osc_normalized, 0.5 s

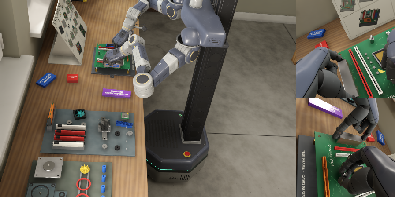R 393 -71 62, 2 -1 -100, 59 81 0, 2, tips 16 38 124, 23 57 125, 6 53 124, -10 43 56, -22 41 51. L 440 37 68, 1 -27 -96, -100 0 -2, 60, tips 14 4 125, 15 -96 126, 6 -45 63, -10 -43 56, -22 -42 51. Base. Camera 471 1700 1293, -12 -74 -66, -99 6 11

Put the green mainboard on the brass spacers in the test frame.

[0.000, -0.003, -0.077, -0.001, -0.019, 0.014, 1.00, 0.000, 0.000, 0.000, 0.000, 0.000, 0.000, 0.000, 0.000, 0.000, 0.000, 0.000, 0.000, 0.000, 0.000, 0.000, 0.002, -0.002, -0.079, 0.009, -0.005, 0.010, 0.07, 0.011, 0.001, 0.000, 0.000, 0.000, 0.000, 0.000, 0.000, 0.000, 0.000, 0.000, 0.000, 0.000, 0.000, 0.000, 0.000, 0.000, 0.000]
